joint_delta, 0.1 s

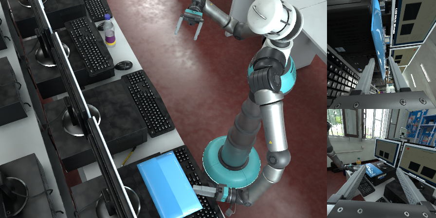R joints 30 25 -4 97 -68 88 -57, 400 -54 1241, -5 100 -7, 100 5 4, 80. L joints -44 39 -6 55 -138 -73 105, 149 499 909, 98 18 0, 0 0 100, 36. Torso joints 401. Camera 120 1099 2374, 17 -54 -83, -94 -34 3

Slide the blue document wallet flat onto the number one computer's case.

R500500500500500500500500 L463495507547511501473500
